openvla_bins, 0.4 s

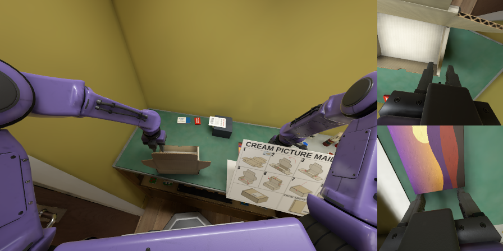R 450 164 702, 0 64 77, 23 -75 63, 70. L -149 115 624, 1 64 77, -100 -2 3, 30. Base. Head -5 50. Camera 1518, 0 -64 -77

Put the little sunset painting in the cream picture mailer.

80 120 135 128 128 128 191 128 128 128 128 128 128 81 128 128 128 128 128
